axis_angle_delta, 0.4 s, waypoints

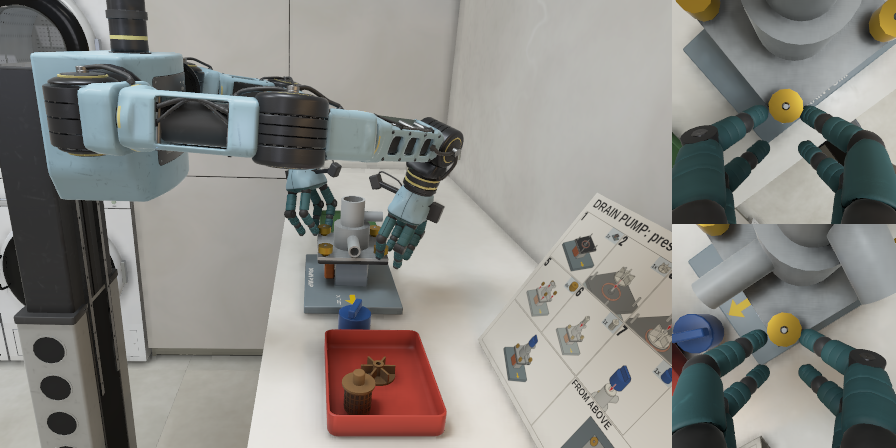R 525 -65 104, -23 14 -96, 52 86 0, 26, tips 18 -22 131, 19 21 131, -19 22 131, -19 -22 131. L 377 70 104, 20 -16 -97, -63 -78 0, 26, tips 19 21 131, 19 -21 131, -19 -21 131, -19 22 131. Base. Camera 377 -920 463, 4 94 -34, 100 -3 4

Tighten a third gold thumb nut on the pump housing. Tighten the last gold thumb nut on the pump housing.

right position: -0.6 0.4 0.1; rotation: -0.07 -0.04 1.00 2.7; gripper: 2.7; thumb: 0.0 -0.1 0.0; index: 0.0 0.0 -0.1; middle: 0.0 0.0 0.0; ring: 0.0 0.0 0.0
left position: 0.4 -0.6 0.1; rotation: -0.03 0.01 1.00 2.2; gripper: 2.6; thumb: 0.0 0.0 0.0; index: 0.0 0.1 0.0; middle: 0.0 0.0 0.0; ring: 0.0 -0.1 0.0
base: 0.0 0.0 0.0
